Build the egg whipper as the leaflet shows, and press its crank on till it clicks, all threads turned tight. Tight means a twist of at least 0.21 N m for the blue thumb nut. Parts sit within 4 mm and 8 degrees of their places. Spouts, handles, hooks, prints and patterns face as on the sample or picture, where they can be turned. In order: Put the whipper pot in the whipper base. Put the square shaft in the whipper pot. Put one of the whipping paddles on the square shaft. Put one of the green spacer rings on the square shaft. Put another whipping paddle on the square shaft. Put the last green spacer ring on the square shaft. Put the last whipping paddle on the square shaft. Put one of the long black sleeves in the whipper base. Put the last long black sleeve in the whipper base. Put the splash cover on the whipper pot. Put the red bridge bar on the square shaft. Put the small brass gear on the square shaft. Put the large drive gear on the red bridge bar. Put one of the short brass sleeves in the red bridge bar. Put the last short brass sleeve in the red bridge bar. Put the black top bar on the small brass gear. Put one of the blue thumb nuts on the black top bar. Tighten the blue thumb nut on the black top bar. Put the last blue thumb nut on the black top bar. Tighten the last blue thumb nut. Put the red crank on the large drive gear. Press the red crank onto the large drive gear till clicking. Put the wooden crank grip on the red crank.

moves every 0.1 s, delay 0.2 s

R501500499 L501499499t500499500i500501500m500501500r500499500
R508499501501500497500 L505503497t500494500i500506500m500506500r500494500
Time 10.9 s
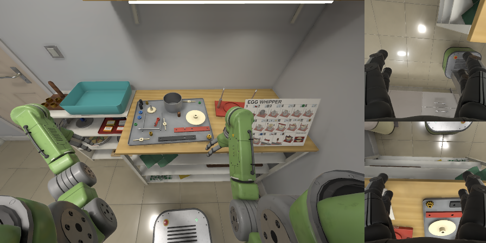C551 R550652324500600500400500493126t518426647i518574647m482574647r482426647e548617252 L359653328500600500600500507126t518574647i518426647m482426647r482574647e410615276

R518499503502500493500 L513511493t500488500i500512500m500512500r500488500
R533496508503501486500 L523521488t500489500i500512500m500512500r500488500
R547493513504501478500 L531530484t500491500i500511500m500511500r500489500
R556488517506501473500 L536535481t500494500i500511500m500511500r500489500
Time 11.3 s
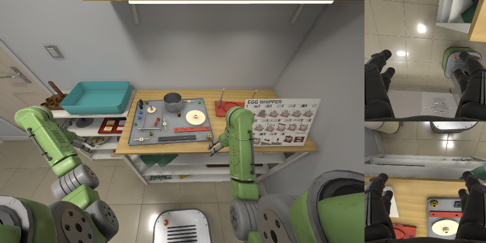C551 R557652326510599502401510493126t518426647i518574647m482574647r482426647e548618253 L363657326500600500600500507110t518563647i518437647m482437647r482563647e414619273

R559483519507501471500 L538537480t500495500i500511500m500511500r500489500
R558475520507501471500 L538537480t500495500i500511500m500511500r500489500
R555469520507501470500 L538538481t500493500i500511500m500511500r500489500
R549464520507500470500 L536537481500501500500t500492500i500511500m500511500r500489500
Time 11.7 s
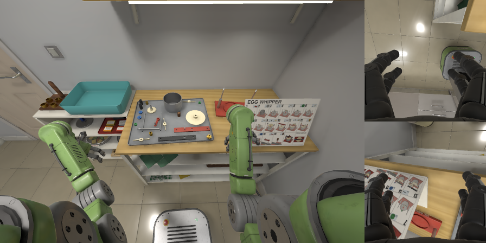C551 R581645334547588510412547497126t518426647i518574647m482574647r482426647e548622258 L378673318500600500600500507090t518556647i518449647m482449647r482551647e427633263

R543461520507498472500 L533535482500502500500t500492500i500512500m500512500r500488500
R538458521507497472500 L530531482499506500500t500491500i500512500m500512500r500488500
R535453522507497471500e501504510 L528528481498512499500t500491500i500512500m500512500r500488500
R530448523507496470500 L526528480497517499500t500491500i500505500m500505500r500495500
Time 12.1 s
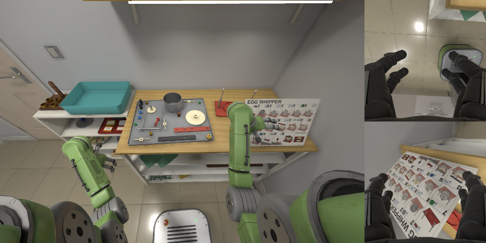C551 R601629343577562518437578502126t518426647i518574647m482574647r482426647e549625263 L392687311499600500600501503067t518546647i518463647m482463647r482537647e438646252

R525444524507495470500 L525528481497519500500t500490500i500505500m500505500r500494500
R518442526507493471500 L524528483497519500500t500488500i500503500m500503500
R512442528506492471500 L523529483497519500500t500496499i500508498m500508498r500492498
R504442529505491471500 L522529484497519500500t500482495i500529490m500529490r500472490
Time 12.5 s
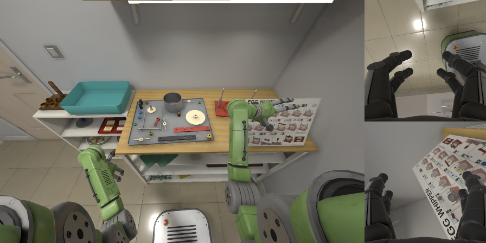C551 R612605354593524527473596507126t518426647i518574647m482574647r482426647e549625269 L402699303499600496597500477048t518534647i518470647m482470647r482529647e445649243

R497443531504490471500 L521530485497519500500t500498499i500502499m500502499r500498499
R491444533503488471500 L520530487498519500500t500499501i500494502m500494502r500507502
R484447535502487471500 L520531487498519500500
R478451537501486472500 L519530489498519500500i500492502m500492502r500508502
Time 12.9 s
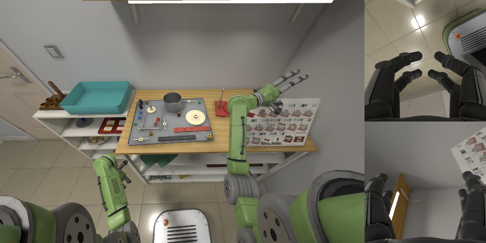C551 R612581367591485540511599511126t518426647i518574647m482574647r482426647e550626274 L411711297497600492587499452030t518526645i518480645m482480645r482520645e450650235

R472456539499485473500 L518531489497519500500
R467462541497484473500 L518531490497519500500
R463469543494483474500 L517532491498519500500
R460477545492482475500 L517532492498519500500
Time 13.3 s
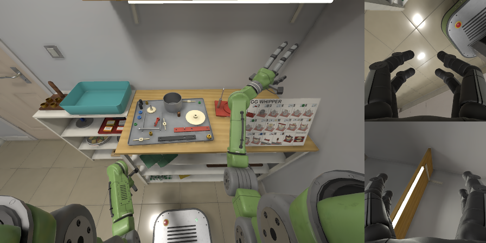C551 R600561384570455556545588516126t518426647i518574647m482574647r482426647e551625281 L419725293494599488571496429039t518528647i518472647m482472647r482528647e452650230

R458486547490481475500 L516531492498519500500
R457495548487481476500 L516531490498519500500
R458505549484482478500 L516531489498519500500
R459513548481482479500 L514531486498519500500
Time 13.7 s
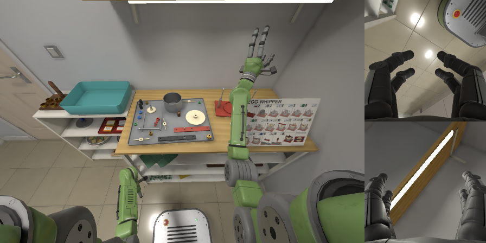C551 R583555404536446576568571518126t518426647i518574647m482574647r482426647e552622287 L426738290490599487549493413040t518528647i518472647m482472647r482528647e451650228

R462523546478482480500 L513529483498518500500
R468531543476483481500 L511528479497518500500
R475540538473485483500e507446513 L509526476497518499500e500500497
R483547533470487484500e508451517 L507524474498518499500e500500497
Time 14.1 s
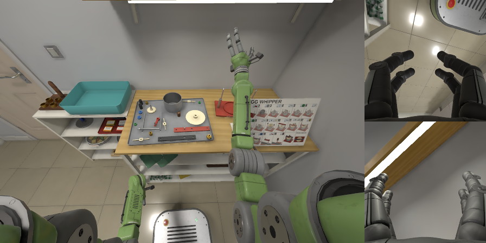C551 R566564425503465594582554518126t518426647i518574647m482574647r482426647e554606292 L431751283486598486524489403040t518528647i518472647m482472647r482528647e451650226

R491554527467489485500e509459521 L506522471498519500500e500498487
R501557519464491486500e510467524 L504520469498519500500
R512557510463494487500e511475525 L502518467498519500500
R521553500462498488500e511482526 L501516465498519500500e501500488
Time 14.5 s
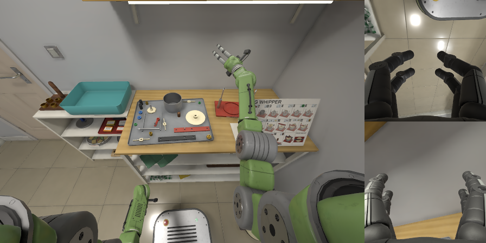C551 R561587437484510598590542511126t518426647i518574647m482574647r482426647e558590300 L433761272482597486497485401040t518528647i518472647m482472647r482528647e450650222

R529548489462501489500e511484525 L500515465498519500500
R535540480463503489500e511485524 L500515467498518500500e500497489
R540534471464505488500e511486522 L500515469498517500500e498496491
R542523466467506488500e510485520 L500512474498515500500e498496494
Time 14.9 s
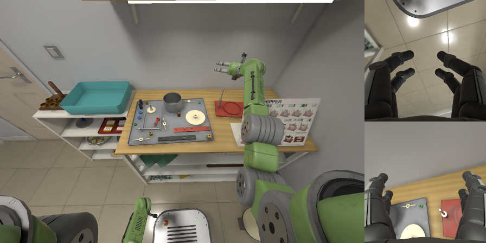C551 R573609434489560579596528493126t518426647i518574647m482574647r482426647e562584310 L433767257479597488471482406040t518528647i518472647m482472647r482528647e450648215

R538515465471507490500e509486517 L500509480498511500500
R530508469477506492500e507489514 L500505489499507500500
R521502476484504494500e505491510 L499502495e499499499
R513500484490503496500e503493507 L499500498
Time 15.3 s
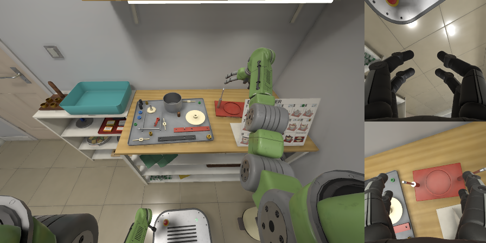C551 R589617420506587550597507477126t518426647i518574647m482574647r482426647e566579316 L433771249477597489455479413040t518528647i518472647m482472647r482528647e449647212

R505498492495501498500e501495504
hold
hold
hold
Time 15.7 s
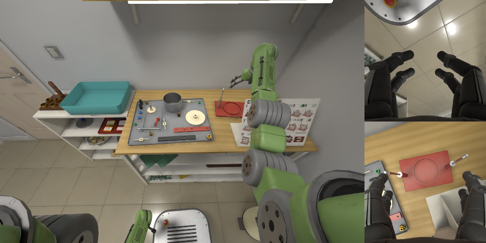C551 R593618416510591541597501474126t518426647i518574647m482574647r482426647e567578317 L433772249477597489455479413040t518528647i518472647m482472647r482528647e450648212

hold
hold
R498499498
hold
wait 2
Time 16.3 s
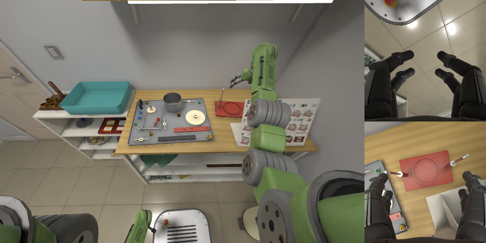C551 R593618416510591541597501474126t518426647i518574647m482574647r482426647e567578317 L433772249477597489455479413040t518528647i518472647m482472647r482528647e450648212

Rt500499500i500501500m500501500r500499500
Rt500493496i500507496m500507496r500493496 L500500499
Rt500483490i500517491m500517491r500483491
Rt500477484i500524485m500524485r500476485
Rt500480484i500522485m500522485r500478485
Ri500514489m500514489r500486489
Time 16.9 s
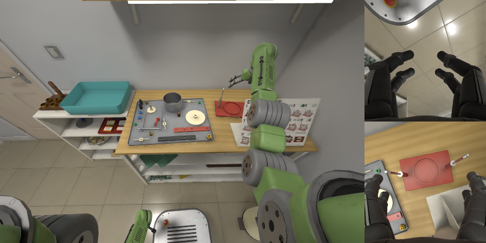C551 R593618416510591541597501474126t518411638i518588639m482588639r482412639e567578317 L433772249477597489455479413040t518528647i518472647m482472647r482528647e449648212

hold
hold
hold
R490498497
R479497495
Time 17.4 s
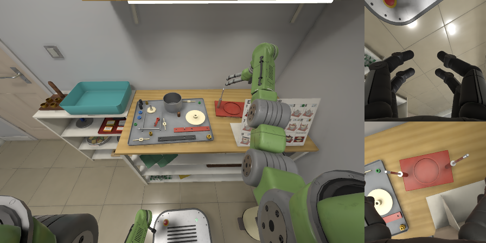C551 R593618416510591541597501474126t518399627i518601629m482601629r482399629e567578317 L433772249477597489455479413040t518528647i518472647m482472647r482528647e449648212

R465496493500499500500
R454495492500498500500
R448495491501497500500
R447495491501497500500
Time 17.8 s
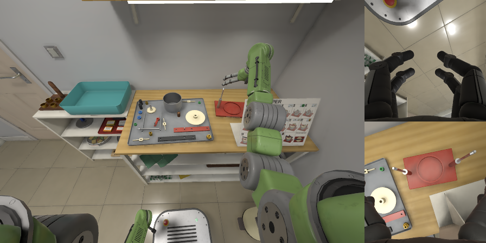C551 R583617414509591541597502475126t518399627i518601629m482601629r482399629e560581315 L433772249477597489455479413040t518528647i518472647m482472647r482528647e449648212

R448495490500496500500
R448495491500495500500e477506494
R448496491501494500500e477507493
R448496491501494500500e478506492
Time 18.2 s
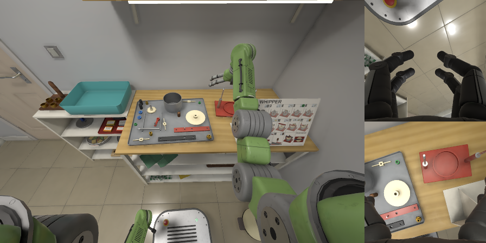C551 R561615411508590543598501480126t518399627i518601629m482601629r482399629e550585311 L434772249477597489455479413040t518528647i518472647m482472647r482528647e450648212

R448494491502494500500e478504492
R448495491501493500500e478503493
R448496490501493500500e479502494
R448496491502493500500e479502494
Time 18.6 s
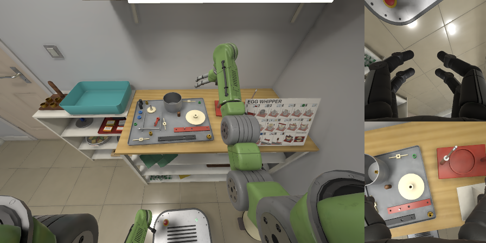C551 R539613408504589546599501488126t518399627i518601629m482601629r482399629e541587307 L434771249477597489455479413040t518528647i518472647m482472647r482528647e450647212

R449495491502494500500e478502495
R449495491501494500500 Le499498504
R449495491501495500500
R448496491502495500500
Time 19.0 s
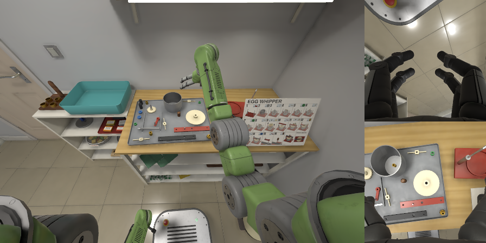C551 R518611404501588548600500498126t518399627i518601629m482601629r482399629e532587305 L434771249477597489455479413040t518528647i518472647m482472647r482528647e450647212

R449497490501496500500
R449495491501497500500
R454494492501498500500
R460496492501498500500
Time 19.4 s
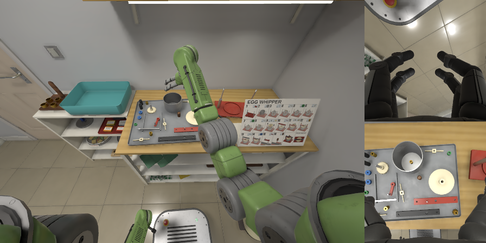C551 R496610401498587549600500504126t518399627i518601629m482601629r482399629e522585304 L434772249477597489455479413040t518528647i518472647m482472647r482528647e450648213

R471497494
R482498496
R492498498e495500502
Re498502502
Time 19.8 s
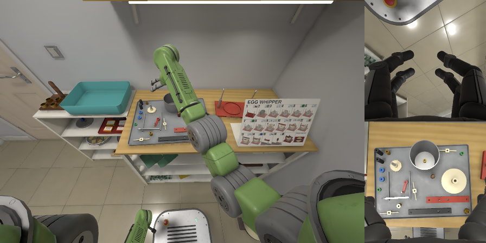C551 R481609398498587550600499506126t518399627i518601629m482601629r482399629e516582303 L434772249477597489455479413040t518528647i518472647m482472647r482528647e450648213

R501499499
hold
hold
hold
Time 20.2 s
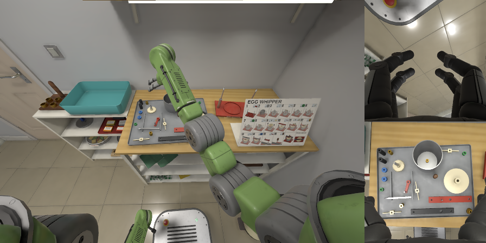C551 R479609398497587550600500506126t518399627i518601629m482601629r482399629e515583304 L434772249477597489455479413040t518528647i518472647m482472647r482528647e450648212

R502500498
R503500499
hold
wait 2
R502492496500499500500t500506505i500493504m500493504r500507504
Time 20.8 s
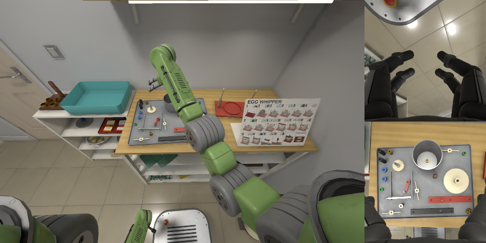C551 R479609398497587550600500506126t518399627i518601629m482601629r482399629e516583304 L434772249477597489455479413040t518528647i518472647m482472647r482528647e450648212

R504489493498499500500t500511510i500488508m500488508r500512508
R508504485494497498500t500504503i500494505m500494505r500506505
R511525478490495497500t500518509i500472513m500472513r500528513
R512534478487492496500t500504503i500498501m500498501r500502501
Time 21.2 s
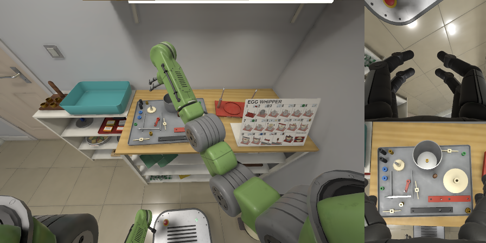C551 R480606396497588548600500507126t518406634i518593634m482593634r482407634e517582303 L434772249477597489455479413040t518528647i518472647m482472647r482528647e450647212

R510531482485491496500i500500499m500500499r500500499
R507528486484491496500i500509495m500509495r500491495e501500511
R506528489484491496500e499501515
R506529490484491497500e499504516 Le500501500
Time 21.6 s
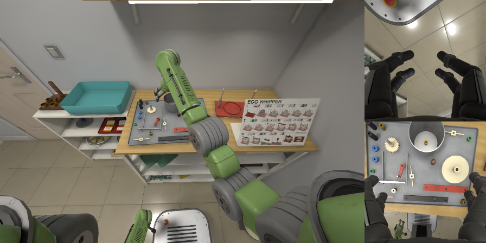C551 R484620388498595531598496519126t518412637i518587638m482587638r482413638e518584304 L434772249477597489455479413040t518528647i518472647m482472647r482528647e450648212

R505532491485491498500e499502516
R504536492487492498500e499503514
R504536494490494499500e499506511 Le500500501
R503529496494496500500
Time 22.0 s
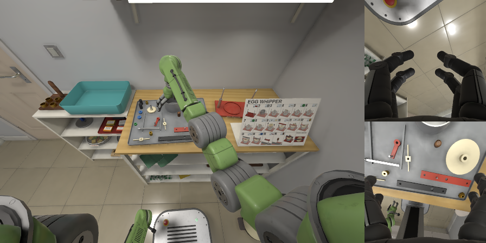C551 R486633384499600509595498533126t518411637i518589637m482589637r482411637e518585310 L434771249477597489455479413040t518528647i518472647m482472647r482528647e450647212

R501519498497498500500
R501508498
hold
hold
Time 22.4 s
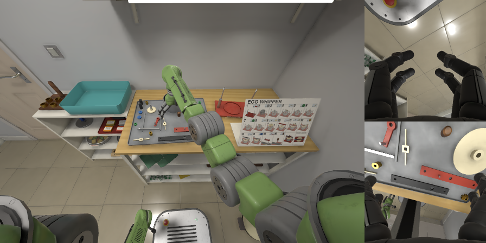C551 R487644382500600500593500537126t518411637i518589637m482589637r482411637e518587312 L434771249477597489455479413040t518528647i518472647m482472647r482528647e450647212

R500499499
hold
B506501499
B516504498
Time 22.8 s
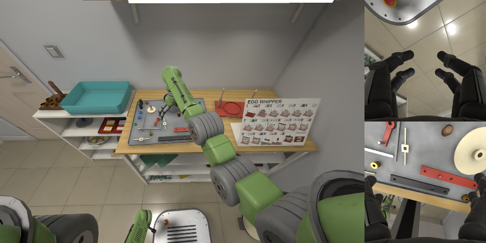C551 R487644382500600500593500537126t518411637i518589637m482589637r482411637e518587312 L434771249477597489455479413040t518528647i518472647m482472647r482528647e450647212

R501500501 B527507496
R500503504499500500500 B537509495
B545511494
B552513493
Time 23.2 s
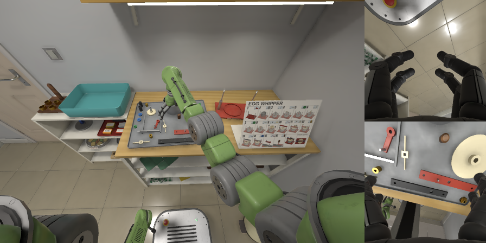C550 R487643383500600501593500537126t518411637i518589637m482589637r482411637e517587314 L433771250477597489455480413040t518528647i518472647m482472647r482528647e449648214

B554513493
B555513493
B552513493
B547512493
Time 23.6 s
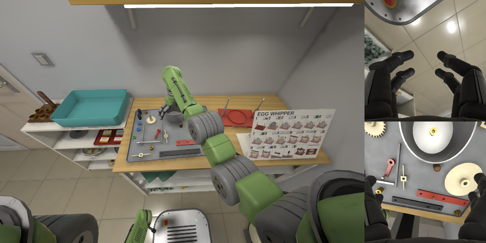C551 R487644382500600500593500537126t518411637i518589637m482589637r482411637e518587311 L434771249477597489455479413040t518528647i518472647m482472647r482528647e450647212

B540510494
B531507496
B520505497
B509502499
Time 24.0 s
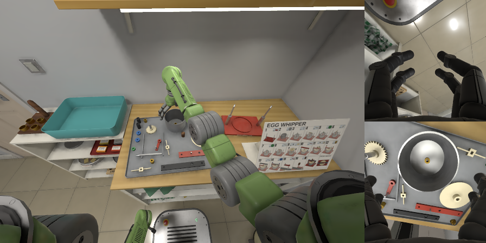C551 R487645382500600500593500537126t518411637i518589637m482589637r482411637e519587310 L434771248477597489455479413040t518528647i518472647m482472647r482528647e451647210

hold
hold
hold
hold
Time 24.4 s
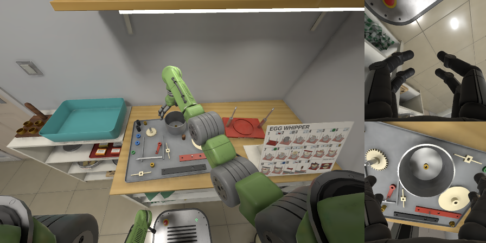C551 R487644382500600500593500537126t518411637i518589637m482589637r482411637e518587311 L434771249477597489455479413040t518528647i518472647m482472647r482528647e450647212

hold
hold
hold
hold
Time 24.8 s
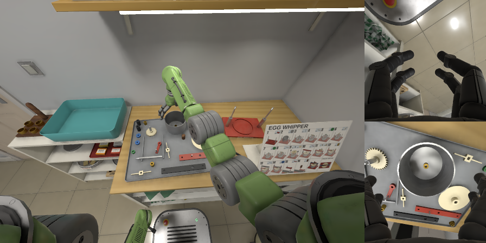C551 R487644382500600500593500537126t518411637i518589637m482589637r482411637e518587312 L434771249477597489455479413040t518528647i518472647m482472647r482528647e450647212

hold
hold
R502505500
R503511501e501509501
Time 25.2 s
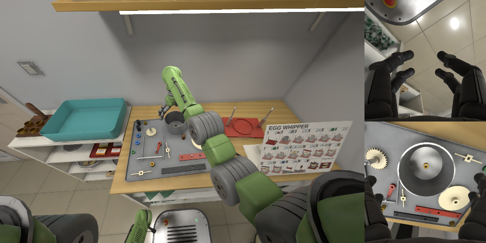C551 R487644382500600500593500537126t518411637i518589637m482589637r482411637e518587312 L434771249477597489455479413040t518528647i518472647m482472647r482528647e450647212

R503517500e501517501 Le500502499
R502520499e500517500
R501524499e500516500 Le500500501
R501527498
